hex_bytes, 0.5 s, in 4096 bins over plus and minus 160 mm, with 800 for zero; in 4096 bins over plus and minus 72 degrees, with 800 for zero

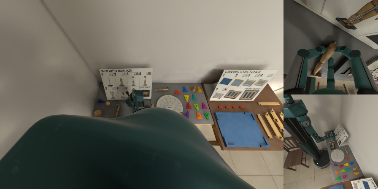R -58 819 294, 18 98 3, 98 -17 -1, 31, tips 0 -25 153, 19 11 153, -22 13 152. Base. Head 23 64. Camera 1620, 0 90 45, 100 0 0

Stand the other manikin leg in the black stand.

80380F7AC800800800ECD8008917CB75979E7B188E7AE7C6800800800800800
